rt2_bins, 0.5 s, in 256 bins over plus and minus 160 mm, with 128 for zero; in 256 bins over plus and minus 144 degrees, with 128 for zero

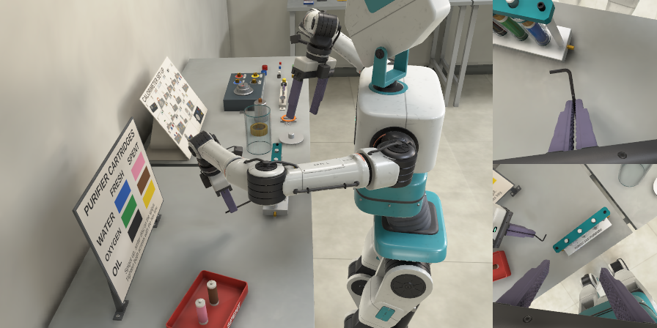R 303 -39 332, 22 11 -97, -59 -78 -22, 90. L 496 130 83, -20 -19 -96, -52 85 -7, 5. Base. Camera 136 1225 995, 22 -80 -55, -97 -23 -6

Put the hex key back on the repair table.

0 128 128 128 128 128 128 76 148 138 79 137 119 124 254 128 128 128
